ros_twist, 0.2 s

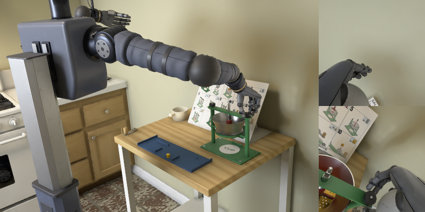R 493 -513 207, -1 0 -100, 92 -39 0, 30, tips 12 25 124, 24 70 125, 6 70 125, -10 40 61, -21 39 56. L 515 115 610, 59 -79 -19, -77 -62 16, 96, tips 15 12 123, 21 -106 124, 4 -106 125, -13 -107 122, -28 -104 102. Base. Camera -671 -989 693, 74 59 -33, 60 -80 -8

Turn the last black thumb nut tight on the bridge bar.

right_twist: {linear: {x: 0.000, y: 0.000, z: 0.000}, angular: {x: 0.00, y: 0.01, z: 1.25}}
right_gripper: {position: 0.031}
right_thumb: {thumb_x: 0.000, thumb_y: 0.000, thumb_z: 0.000}
right_index: {index_x: 0.000, index_y: 0.000, index_z: 0.000}
right_middle: {middle_x: 0.000, middle_y: 0.000, middle_z: 0.000}
right_ring: {ring_x: 0.000, ring_y: 0.000, ring_z: 0.009}
right_little: {little_x: 0.003, little_y: -0.003, little_z: 0.006}
left_twist: {linear: {x: 0.000, y: 0.000, z: 0.000}, angular: {x: 0.00, y: 0.00, z: 0.00}}
left_gripper: {position: 0.096}
left_thumb: {thumb_x: 0.000, thumb_y: 0.000, thumb_z: 0.000}
left_index: {index_x: 0.000, index_y: 0.000, index_z: 0.000}
left_middle: {middle_x: 0.000, middle_y: 0.000, middle_z: 0.000}
left_ring: {ring_x: 0.000, ring_y: 0.000, ring_z: 0.000}
left_little: {little_x: 0.000, little_y: 0.000, little_z: 0.000}
cmd_vel: {linear: {x: 0.000, y: 0.000}, angular: {z: 0.00}}
